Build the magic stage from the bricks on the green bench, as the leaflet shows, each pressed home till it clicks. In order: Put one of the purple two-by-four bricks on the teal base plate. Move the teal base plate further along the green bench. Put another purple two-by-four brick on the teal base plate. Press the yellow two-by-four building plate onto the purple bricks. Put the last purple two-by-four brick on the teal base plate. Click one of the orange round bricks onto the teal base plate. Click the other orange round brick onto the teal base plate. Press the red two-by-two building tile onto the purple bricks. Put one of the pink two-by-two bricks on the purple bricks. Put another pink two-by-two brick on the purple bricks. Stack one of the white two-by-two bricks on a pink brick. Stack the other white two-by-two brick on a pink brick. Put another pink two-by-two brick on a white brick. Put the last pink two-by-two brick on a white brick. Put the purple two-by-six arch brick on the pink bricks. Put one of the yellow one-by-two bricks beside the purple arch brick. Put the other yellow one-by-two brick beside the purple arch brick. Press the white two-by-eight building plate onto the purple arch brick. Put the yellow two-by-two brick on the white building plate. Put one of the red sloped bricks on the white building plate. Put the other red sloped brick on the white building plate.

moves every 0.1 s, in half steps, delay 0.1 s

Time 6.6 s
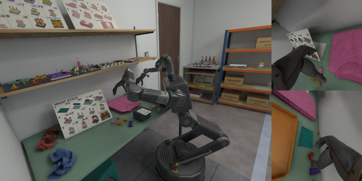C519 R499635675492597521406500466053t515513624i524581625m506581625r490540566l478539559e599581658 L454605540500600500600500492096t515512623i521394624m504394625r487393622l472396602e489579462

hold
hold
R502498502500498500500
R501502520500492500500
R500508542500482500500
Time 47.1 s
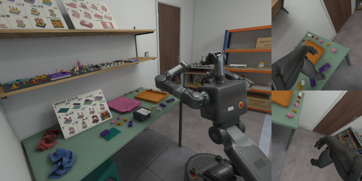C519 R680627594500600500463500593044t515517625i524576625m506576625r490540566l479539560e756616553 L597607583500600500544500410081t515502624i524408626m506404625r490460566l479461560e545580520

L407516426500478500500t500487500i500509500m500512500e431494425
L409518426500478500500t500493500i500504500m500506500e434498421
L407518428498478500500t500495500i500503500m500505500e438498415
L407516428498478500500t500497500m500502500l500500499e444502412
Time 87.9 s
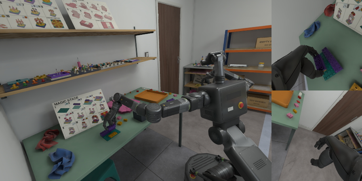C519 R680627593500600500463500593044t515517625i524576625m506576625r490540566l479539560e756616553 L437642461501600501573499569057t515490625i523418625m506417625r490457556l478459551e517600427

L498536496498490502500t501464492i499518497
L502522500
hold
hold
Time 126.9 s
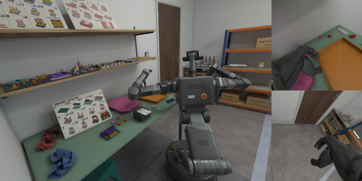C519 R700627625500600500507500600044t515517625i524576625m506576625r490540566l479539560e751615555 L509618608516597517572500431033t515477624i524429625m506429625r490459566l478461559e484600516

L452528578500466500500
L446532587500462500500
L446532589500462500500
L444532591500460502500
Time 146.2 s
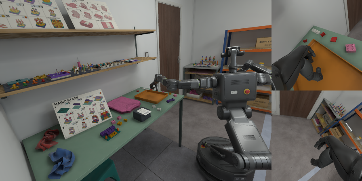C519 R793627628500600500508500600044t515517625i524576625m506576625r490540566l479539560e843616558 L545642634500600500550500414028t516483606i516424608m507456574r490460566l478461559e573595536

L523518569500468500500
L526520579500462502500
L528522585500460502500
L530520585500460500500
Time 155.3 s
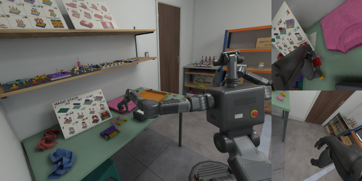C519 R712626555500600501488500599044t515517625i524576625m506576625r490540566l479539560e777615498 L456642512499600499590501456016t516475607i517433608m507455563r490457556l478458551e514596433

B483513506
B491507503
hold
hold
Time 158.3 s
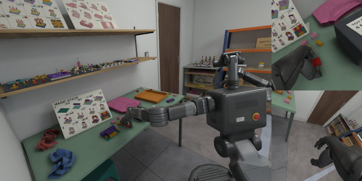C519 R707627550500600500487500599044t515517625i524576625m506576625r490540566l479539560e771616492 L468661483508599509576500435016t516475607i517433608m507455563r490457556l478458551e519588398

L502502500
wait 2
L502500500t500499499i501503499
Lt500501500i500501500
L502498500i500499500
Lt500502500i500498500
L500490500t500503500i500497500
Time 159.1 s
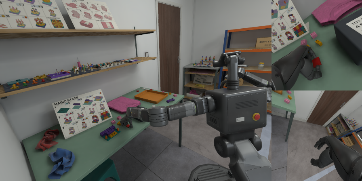C519 R707627550500600500487500599044t515517625i524576625m506576625r490540566l479539560e771616492 L468661483508599509576500435017t516476607i517432608m507455563r490457556l478458551e519588398

L500480500t499503500i499497500
L500470500t499507500i499492499m500501504r500501502l500502502
L502468500t500505500i499494499m500501507r500502506l501502503
L502476500m500502507r500501505l501502506
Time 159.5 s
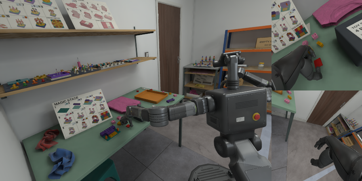C519 R707627550500600500487500599044t515517625i524576625m506576625r490540566l479539560e771616492 L468657483507599509576500435025t515481607i516426608m507456565r490458557l478459552e520588397

Lm500500506r500501503
Lm500500504r500500502l500501503
Lr500500502l500500502
Lm500500502r500500502l500500502
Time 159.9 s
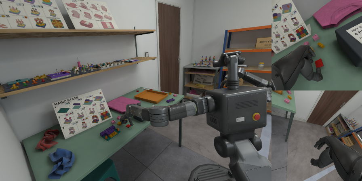C519 R707627550500600500487500599044t515517625i524576625m506576625r490540566l479539560e771616492 L468655483507599509576500435028t516483607i516424607m507457573r490459563l479461558e520587397

Lr500500502
Lr500500502
L500498502
Lr500501501
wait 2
L502488500
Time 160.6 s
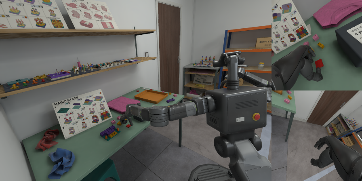C519 R707627550500600500487500599044t515517625i524576625m506576625r490540566l479539560e771616492 L468655483508599509576500435028t516483607i516424607m507457574r490460566l479461559e520588397

L502482498496502502500
L502494498488504509500
L504514502483506515500
L504524504487504513500
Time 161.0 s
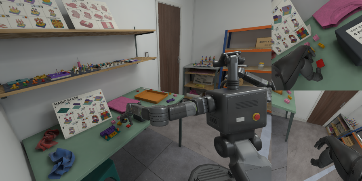C519 R707627550500600500487500599044t515517625i524576625m506576625r490540566l479539560e771615492 L468654483504600504575500434028t516483607i516424607m507457574r490460566l479461559e520587397

L502522502
hold
L502502500
L502498500
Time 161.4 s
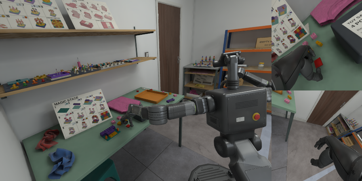C519 R707627550500600500487500599044t515517625i524576625m506576625r490540566l479539560e771616492 L468658483500600500574500433028t516483607i516424607m507457574r490460566l479461559e519586399

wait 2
L500500500
L500504500500502500500
L500506500
L500506498
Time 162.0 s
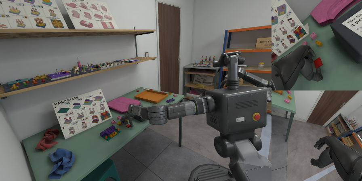C519 R707627550500600500487500599044t515517625i524576625m506576625r490540566l479539560e771616492 L468659483500600500574500432028t516483607i516424607m507457574r490460566l479461559e519587399

L500506500
L502508500
L502508500
L502508500
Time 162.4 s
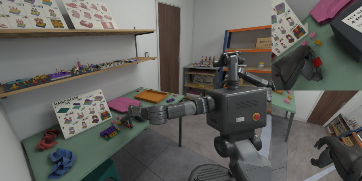C519 R707627550500600500487500599044t515517625i524576625m506576625r490540566l479539560e771616492 L468661483500600500574500432028t516483607i516424607m507457574r490460566l479461559e519587400

L500506500
L502498500
Lt501500500
hold
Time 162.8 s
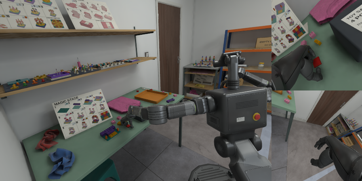C519 R707627550500600500487500599044t515517625i524576625m506576625r490540566l479539560e771616492 L468661483500600500574500432028t516483607i516424607m507457574r490460566l479461559e518587400

hold
Li500499501
hold
Lt500496500i500504501
Lt500495500i500505500
hold
Lt501497500i501505500
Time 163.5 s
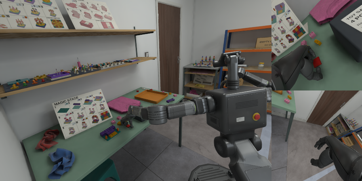C519 R707627550500600500487500599044t515517625i524576625m506576625r490540566l479539560e771616492 L468661483500600500574500432023t516480607i516426608m507457574r490460566l479461559e519587400

Li501505500
Lt500499500i500505500
Lt500497500i500505500
Lt500498500i500500501
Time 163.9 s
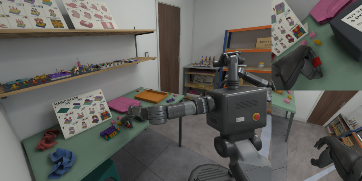C519 R707627550500600500487500599044t515517625i524576625m506576625r490540566l479539560e771616492 L468661483500600500574500432018t517477607i517432608m507457574r490460566l479461559e519587400

L500500500t500499499i500501499m500500499
Lt500497498i501504498m500500497r500500498l500499498
Lt500496498i501505498r500500497l501500497
Lt500495499i501506499m500500497l501499497
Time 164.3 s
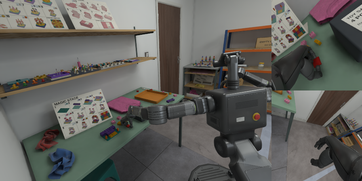C519 R707627550500600500487500599044t515517625i524576625m506576625r490540566l479539560e771616492 L468661483500600500574500432016t517476606i517433607m507457572r490460565l478461558e518587400

Li501506498m500500497r500500497l501499498
Lm500500497r500500497l500500498
L502502500m500500497l500500498
Lm500500497r500500497l500500498
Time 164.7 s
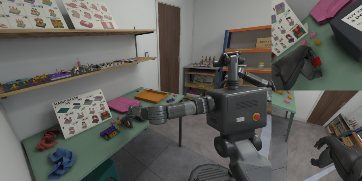C519 R707627550500600500487500599044t515517625i524576625m506576625r490540566l479539560e771616492 L468661483500600500574500432015t517475607i518433608m507457569r490460561l479460555e518587400

hold
L500500502m500500497r500499497l500499498
hold
hold
L502500500m500499498r499499499l500499499
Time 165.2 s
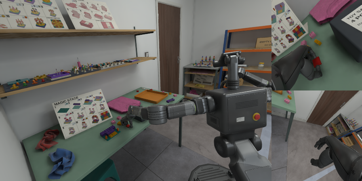C519 R707627550500600500487500599044t515517625i524576625m506576625r490540566l479539560e771616492 L468661483500600500574500432015t517475607i518433608m507457565r491459557l479459552e518587400

hold
hold
L498476498m500499499r500499499l500500499
L492456494
L463448478
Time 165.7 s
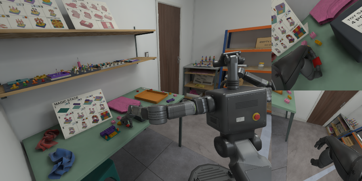C519 R707627550500600500487500599044t515517625i524576625m506576625r490540566l479539560e771616492 L467659483500600500574500432016t517475607i518433608m507455562r490458556l478458551e519586400

L434458459498498500500
L413468446
L407476444498498502500
L405480442e490526510
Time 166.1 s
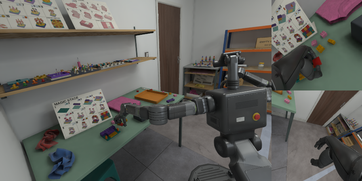C519 R707627550500600500487500599044t515517625i524576625m506576625r490540566l479539560e771615492 L454651475500600499574499433016t517475607i518433608m507455562r490458556l478458551e519586399

L411482444498498502500
L426488453
L442496463
L467510479
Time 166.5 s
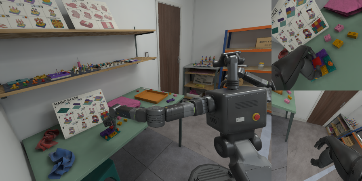C519 R706627550500600500487500599044t515517625i524576625m506576625r490540566l479539560e771616492 L437649464500600498575499434016t517475607i518433608m507455562r490458556l478458551e517591402

L488518493
hold
L502504498
L502498500500500502500
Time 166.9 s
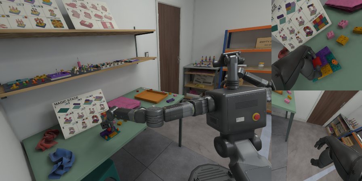C519 R707627550500600500487500599044t515517625i524576625m506576625r490540566l479539560e771616492 L434652463499600498575499434016t517475607i518433608m507455562r490458556l478458551e515593404

hold
hold
L502498500502500498500
L500500498508500494500
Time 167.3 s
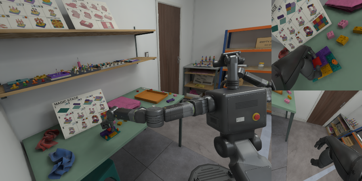C519 R707627550500600500487500599044t515517625i524576625m506576625r490540566l479539560e771616492 L434652463499600498575500434016t517475607i518433608m507455562r490458556l478458551e516593404

L500500500512502491500
L502498500512502493500
L502500502
L502504500
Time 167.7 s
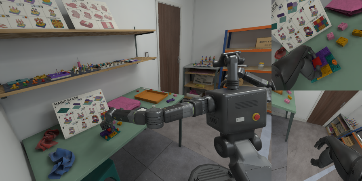C519 R706627550500600500487500599044t515517625i524576625m506576625r490540566l479539560e771616492 L434652463504600505574501433016t517475607i518433608m507455562r490458556l478458551e515595404

L502508500
L502510500
L502510500
L502498500
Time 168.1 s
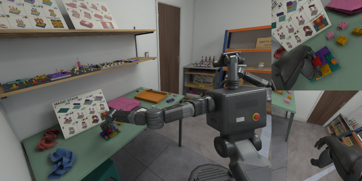C519 R707627550500600500487500599044t515517625i524576625m506576625r490540566l479539560e771616492 L434654463503600506574501433016t517475607i518433608m507455562r490458556l478458551e515595404

hold
hold
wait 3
L502496500t501496498r500499500
L502494500t500498499i500503499
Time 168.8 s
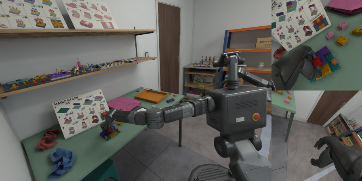C519 R707627550500600500487500599044t515517625i524576625m506576625r490540566l479539560e771616492 L434654463504600505574501433016t517475607i518433608m507455562r490458556l478458551e515595404

Lt500501500i500499500r500501500
Lr500501500
L502494502t499502500i500498500
L502490502t500503500i500498500
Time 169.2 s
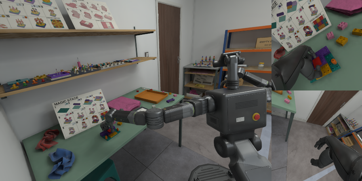C519 R707627550500600500487500599044t515517625i524576625m506576625r490540566l479539560e771616492 L434653463504600505574501433017t517476607i517432608m507455562r490458556l478458551e515595404

L502484500t499504500i499495500m500501502r500500501l500501501
L500482500t499506500i499493500m500501506r500502503
L500486500m500500507r500501506l500501504
Lm500500506r500501504l501501503
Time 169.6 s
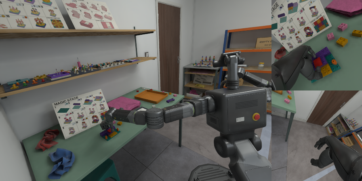C519 R707627550500600500487500599044t515517625i524576625m506576625r490540566l479539560e771616492 L434651463504600505574501433024t516480607i517427608m507456565r490459557l478459551e515595404

Lm500500505r500500503l501501506
L502498500m500501505r500500502
Lr500500502l500501504
L502496500498500502500t501494500i500506500r500500504
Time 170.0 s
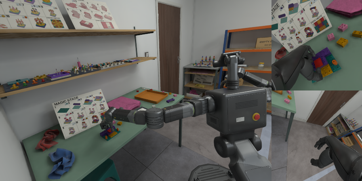C519 R707627550500600500487500599044t515517625i524576625m506576625r490540566l479539560e771616492 L434651463504600505574501433028t516483607i516424608m507456572r490460562l479461557e515595404

L500496500492500504500t501488500i501511500
L500496500490498506500t501488500i501512500
L502500500i501505500
L502500500498500502500i501504500
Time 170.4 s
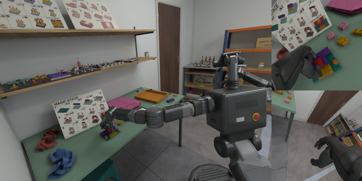C519 R707627550500600500487500599044t515517625i524576625m506576625r490540566l479539560e771616492 L433651463501600501575500433013t517473607i517434608m507457574r490460566l478461559e515594404

L500502500t500498500i500502500
L500504500t500505499i500504499m500500499r500500499
L502508500t501502499i500501500m499500500r499500500
L504508500
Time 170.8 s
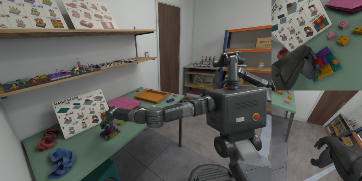C519 R707627550500600500487500599044t515517625i524576625m506576625r490540566l479539560e771616492 L433652462500600501575500433008t517470607i518437608m507457574r490460566l478461559e515594404

L502508500t500496499i500502499m500500499r500500499
L502512500t500495498i500504498m500500497r500500497l501499497
L502516500t500495499i501505499
L502518500m500500497r500500497
